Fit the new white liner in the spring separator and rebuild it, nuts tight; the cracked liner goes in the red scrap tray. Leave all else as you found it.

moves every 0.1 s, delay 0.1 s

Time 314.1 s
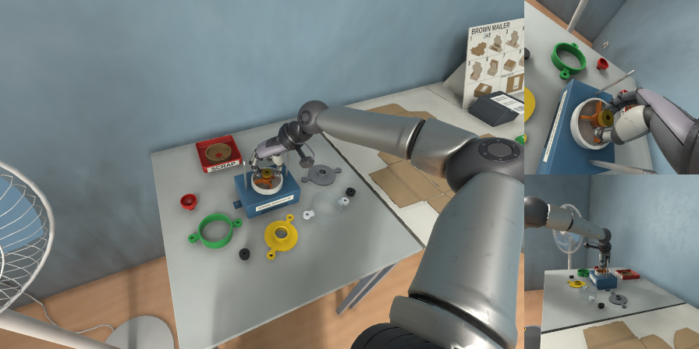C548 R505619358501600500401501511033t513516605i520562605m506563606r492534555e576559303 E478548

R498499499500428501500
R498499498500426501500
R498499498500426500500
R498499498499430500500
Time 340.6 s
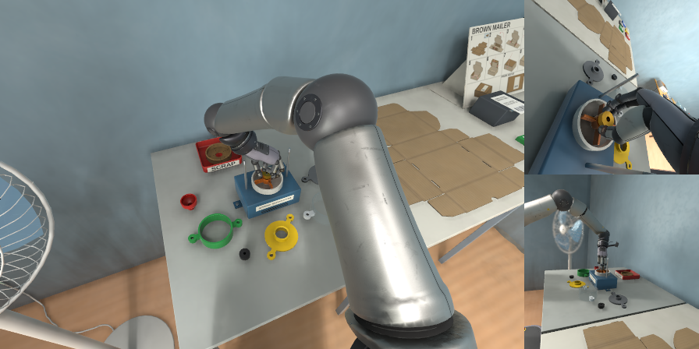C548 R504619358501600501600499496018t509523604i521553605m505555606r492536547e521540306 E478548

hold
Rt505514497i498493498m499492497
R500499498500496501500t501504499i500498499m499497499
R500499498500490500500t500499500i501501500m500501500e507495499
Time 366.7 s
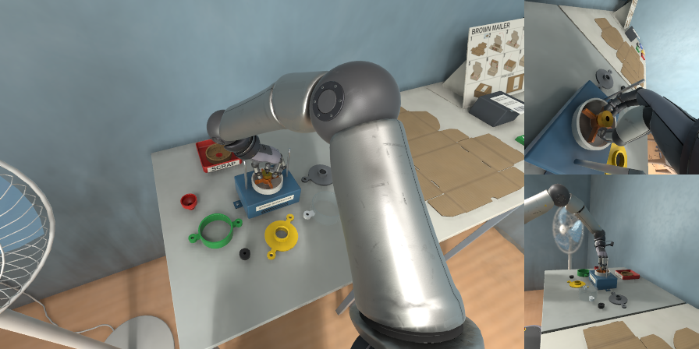C548 R505619358500600500597500524029t508518604i521561605m505559605r492535548e525536305 E478548

Rt503499500m500502500r500499505
Rr500499505
hold
Rt501501501
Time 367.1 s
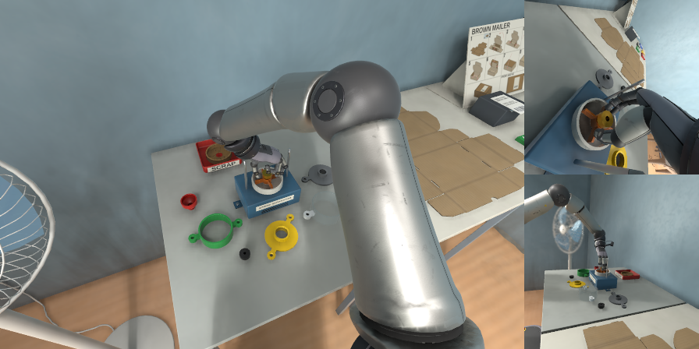C548 R505619358500600500597500524035t512515604i520562605m505563605r492534554e525535305 E478548

hold
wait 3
R499492499
R499480499
R499466499
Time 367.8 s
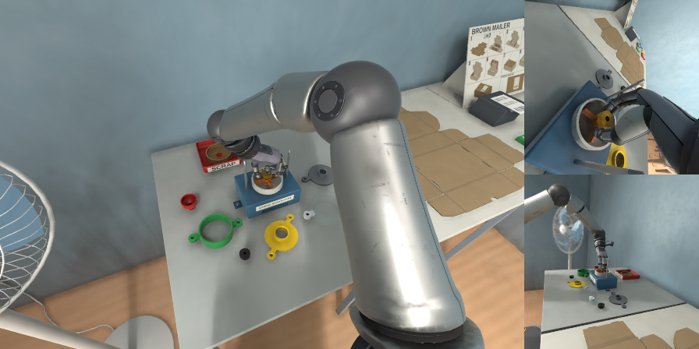C548 R505618358500600500597500524034t513516605i520562605m505563605r492534555e526534304 E478548

R500455499
R500451499e509482487
R500454499e508484489
R500465499e506489492
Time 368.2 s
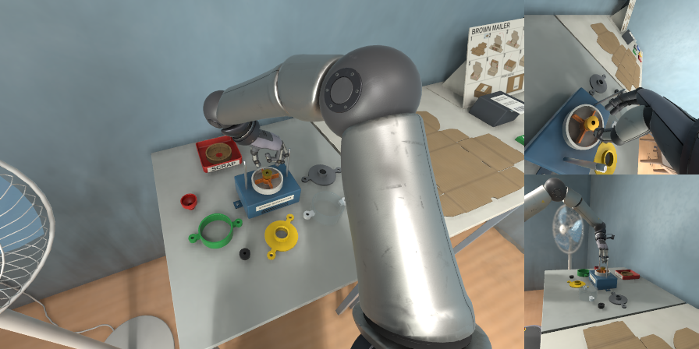C548 R505607358500600500597500524034t513516605i520562605m505563605r492534555e527530301 E478548

R500479499e503493495
Re501497498
hold
hold
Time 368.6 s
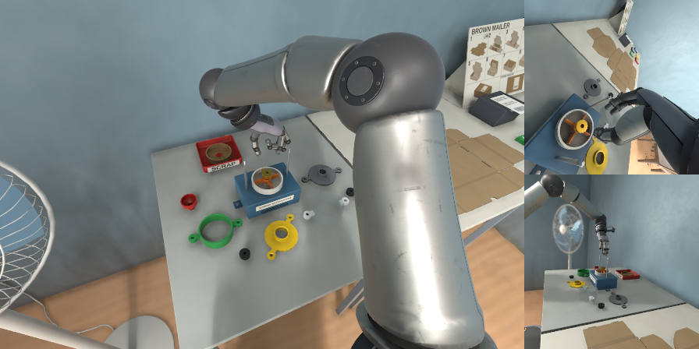C548 R505598358500600500597500524034t513516605i520562605m505563605r492534555e529527299 E478548

hold
Rt500499500i500503500
Rt500488501i500515499m501508501r500500505
Rt499470497i500532494m500523498r498508525
Rt498461489i498539487m499538491r497540541
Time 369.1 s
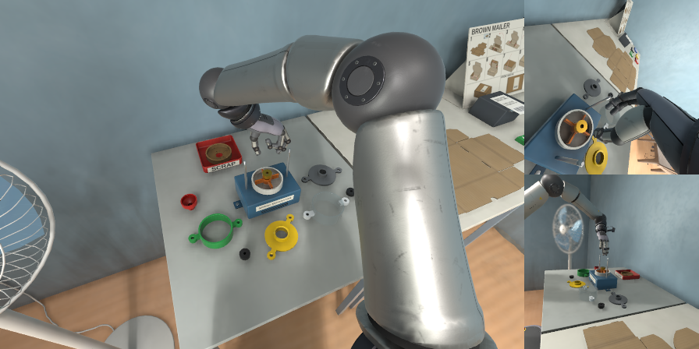C548 R505598358500600500597500524039t513513605i520567605m505565605r492533556e529527299 E478548

Rt499465484i498533485m498536488r496569529
Rr499568508
Rt501490491m499513492r502538494
Rr502517491
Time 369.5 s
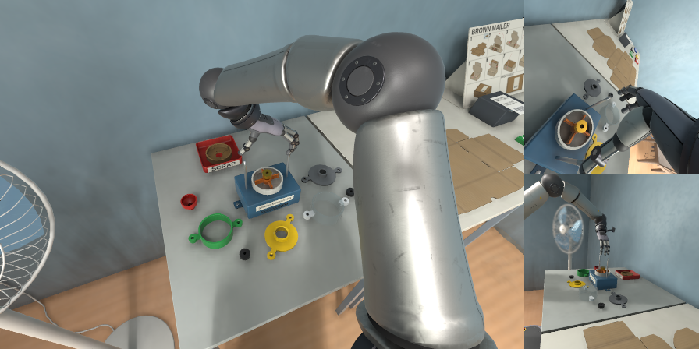C548 R505598358500600500597500524080t511472593i518608591m504605595r488594596e529527299 E478548

hold
Rr500505497e505503503
Re513509509
Re520515514
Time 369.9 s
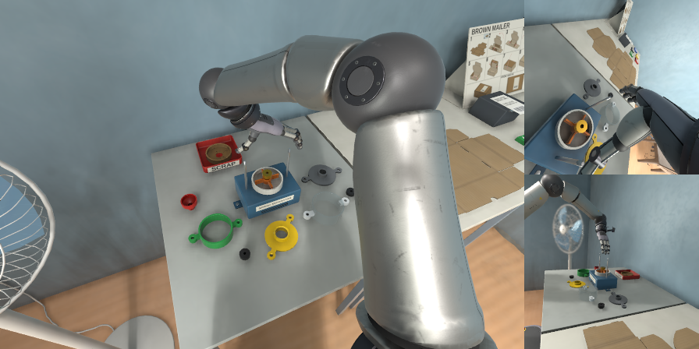C548 R505598358500600500597500524080t512469589i518610590m503611591r490610588e529527299 E478548

R499500499e524520517
R499499499e524523517
Re522524516
Re517520512
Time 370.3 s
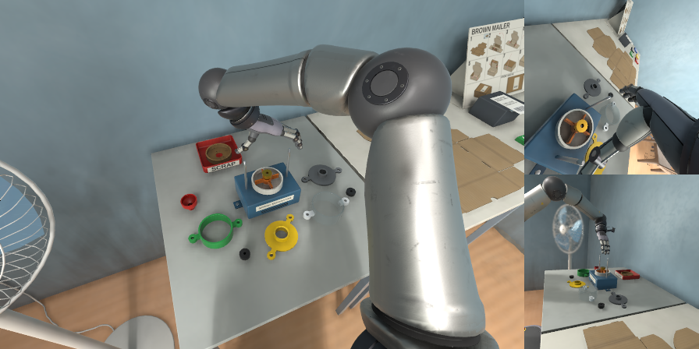C548 R504599358500600500597500524080t512469589i518610590m503611591r490611588e536533304 E478548

hold
R500499499
hold
hold
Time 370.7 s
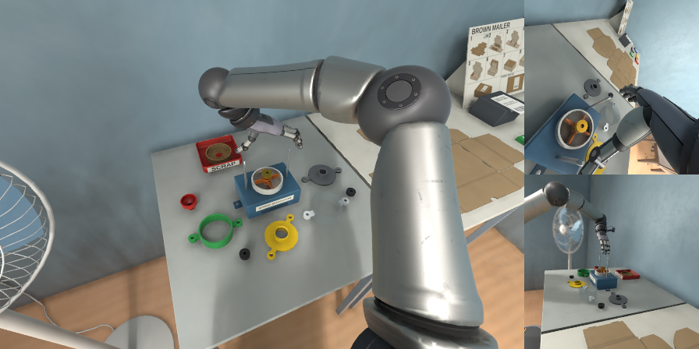C548 R504598358500600500597500524080t512469589i518610590m503611591r490611588e540538307 E478548

R506491496500492500500t500502503i500497503m500497503r500496503
R514485494500482499500t500509508i500488509m500488509r500488509
R529494489500465499500t500512509i500488509m500488509r500488509e555491483
R542512484500449499500i500493505m500492506r500490507e580503478
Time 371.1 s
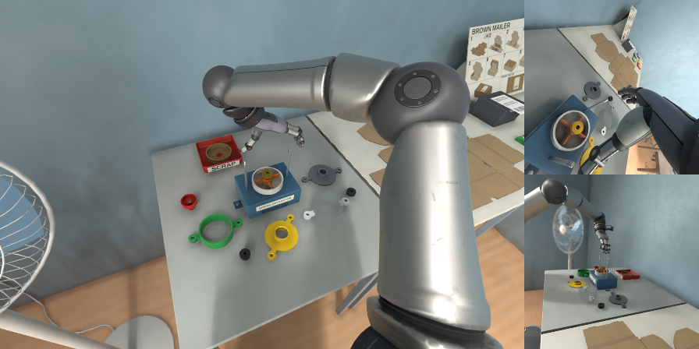C548 R507596357500600500594500534080t512473594i518603595m503604596r490604593e543536306 E478548

R550530480500438500500t500506504i500495503m500495503e600521470
R551537478500434500500t500504502e606542462
R543536478500440500500t501505502i500492503m500495501
R535531481500449500500t500494496i500499501m500499501
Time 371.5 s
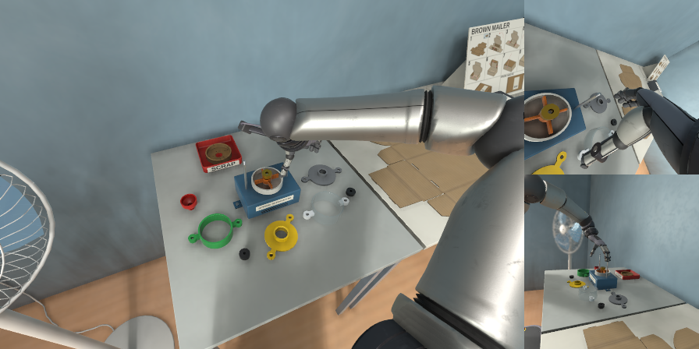C548 R523604352500600500553500585080t512482599i518596600m503597601r490597598e571540298 E478548

R529527484500456500500t500498499
R526527486500459500500t500511504i500496502m500497501
R527530487500459500500t501534507i499483504m500490501e535612451
R528534487500458500500t501500500i500502499m500501499e521601447
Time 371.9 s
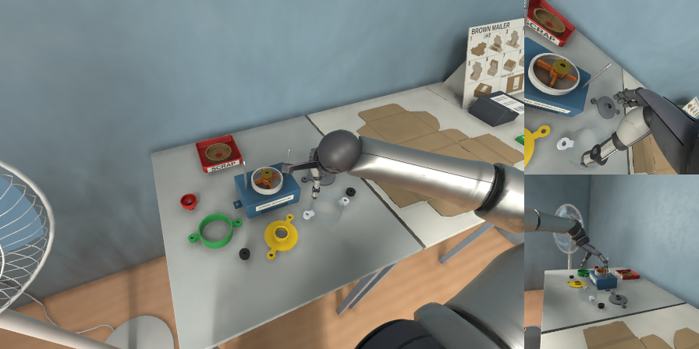C548 R534613347500600500506500600080t513487601i518592602m503594602r490597598e595564284 E478548

R528537488500463499500t500488496i500507497e512571449
R525539491501472499500t500482495e507540459
R517533494501483499500m500502500e504520473
R509522497
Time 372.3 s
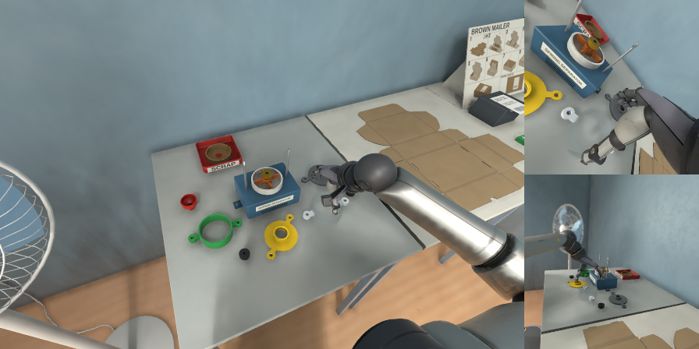C548 R542625344500600500467500594080t513483600i518595600m503596601r490597598e600590269 E478548

hold
hold
hold
R499500500
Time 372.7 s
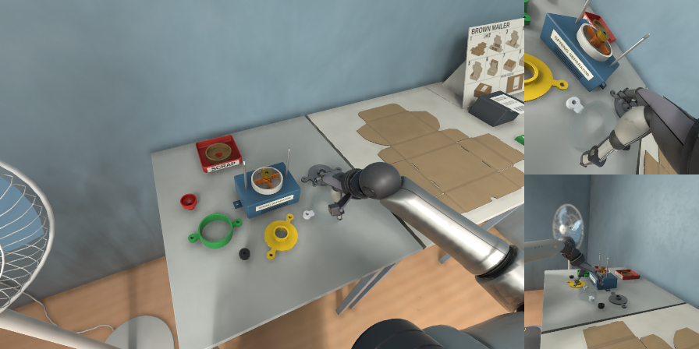C548 R543629343500600500463500593080t513482599i518596600m503596601r490597598e601593265 E478548

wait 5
R499500501
hold
hold
R499499500
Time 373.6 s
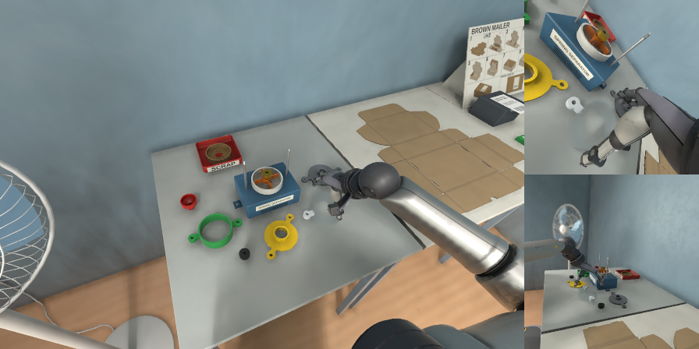C548 R543629343500600500463500593080t513482599i518596600m503596601r490597598e601592265 E478548

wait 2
R499506500500499500500
R500514499
R500520499
R500520499
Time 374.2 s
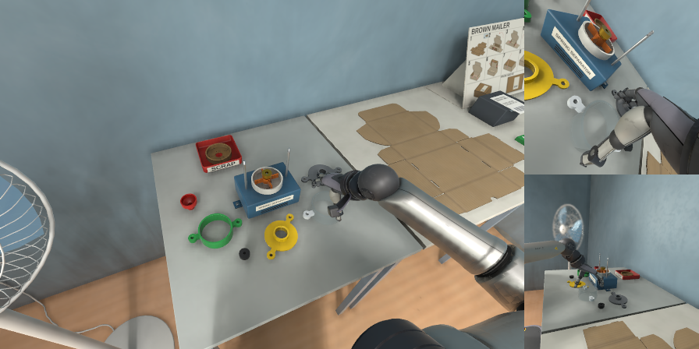C548 R543632343500600500462500593080t513482599i518596600m503596601r490597598e601592265 E478548

R500514499
R499507500
hold
R499500500
